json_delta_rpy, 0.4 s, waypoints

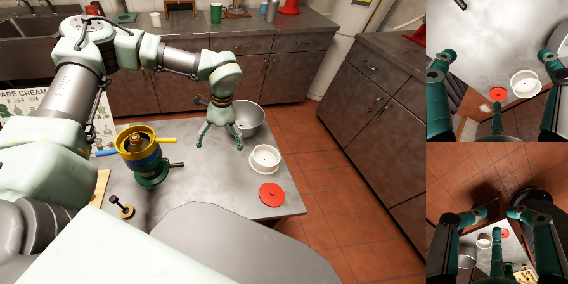R 501 -402 1069, 0 0 -100, -89 45 0, 37, tips 0 -27 147, 23 13 146, -23 13 146. L 478 172 949, -1 0 -100, 94 33 -1, 140, tips 0 78 146, 67 -39 147, -68 -39 147. Base. Head 24 50. Camera 97 30 1411, 58 26 -77, 40 -92 0

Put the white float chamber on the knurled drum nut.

{"right": {"position": {"x": -0.2, "y": -0.3, "z": -0.1}, "thumb": {"thumb_x": 0.0, "thumb_y": -0.8, "thumb_z": -0.1}, "index": {"index_x": 0.3, "index_y": 0.3, "index_z": 0.1}, "middle": {"middle_x": -0.2, "middle_y": -0.1, "middle_z": 0.0}}, "left": {"position": {"x": 75.2, "y": -136.8, "z": -77.7}, "rotation": {"roll": -0.3, "pitch": -0.4, "yaw": 0.0}, "thumb": {"thumb_x": 0.0, "thumb_y": 0.2, "thumb_z": -0.1}, "index": {"index_x": -0.1, "index_y": 0.0, "index_z": 0.1}, "middle": {"middle_x": 0.6, "middle_y": 0.4, "middle_z": 0.2}}, "base": {"forward": -0.1, "left": 0.0, "turn_left": 0.0}}
